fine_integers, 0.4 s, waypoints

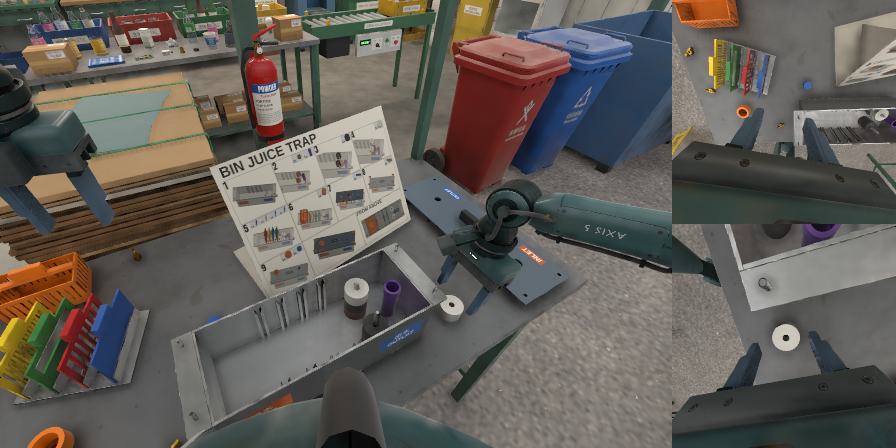R 452 -217 71, -9 15 -98, 87 50 0, 66. L 378 331 316, -1 0 -100, 26 -96 0, 56. Base. Camera 111 3 572, 72 2 -69, 3 -100 0
45244,-21650,7122,-14917,-25865,-1244,6626,37849,33138,31551,31129,4171,-137,5561,0,0,0

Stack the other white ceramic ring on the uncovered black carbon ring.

45319,-21577,2747,-14912,-25876,-1248,6626,37860,33140,31547,31129,4171,-140,5561,4,-12,0
